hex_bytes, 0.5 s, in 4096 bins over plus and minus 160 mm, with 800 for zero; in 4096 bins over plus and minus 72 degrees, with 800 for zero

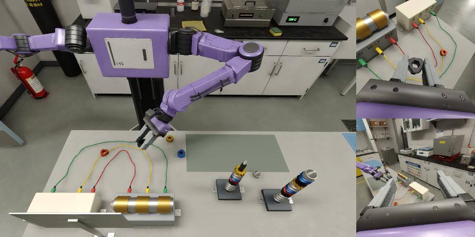R -709 303 453, 75 7 -66, -66 -9 -75, 94. L -131 601 384, -62 65 -45, -59 0 81, 34. Base. Camera 1562, 1 76 64, 100 -1 0

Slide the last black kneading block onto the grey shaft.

8008008008008008000007033DD40D8A7803774FFF800800800
